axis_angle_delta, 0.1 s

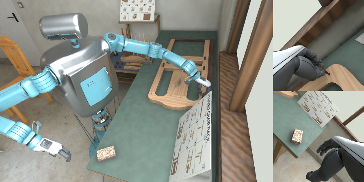R 291 -401 167, 0 0 -100, 91 42 0, 64, tips 15 7 124, 21 86 125, 5 86 125. L 636 429 89, 0 0 -100, -91 -41 0, 3, tips 15 -39 124, 24 -59 125, 6 -56 125. Base. Camera 910 -436 896, -54 53 -65, 77 63 -13

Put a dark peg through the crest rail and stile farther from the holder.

right position: 0.0 0.0 0.0; gripper: 6.4; thumb: -0.1 0.0 0.0; index: 0.0 0.0 0.0; middle: 0.0 0.1 0.0
left position: 0.1 0.2 -0.4; rotation: -0.54 -0.83 -0.12 0.1; gripper: 0.0; thumb: 0.0 -1.3 -0.5; index: -0.2 0.8 -0.3; middle: 0.0 0.6 -0.3
base: 0.0 0.0 0.0
